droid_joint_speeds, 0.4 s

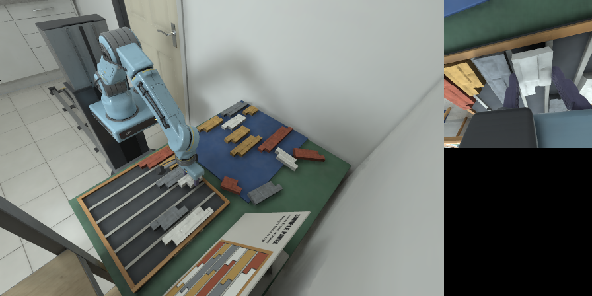R joints 6 45 5 86 -21 57 -104, 642 -32 56, 0 0 -100, 100 -2 0, 49. Torso joints 498. Camera 1012 -289 700, -43 52 -74, 72 69 7

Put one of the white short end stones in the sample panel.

[-0.01, 0.06, 0.00, 0.03, 0.02, -0.10, 0.05, 0.46, 0.000]
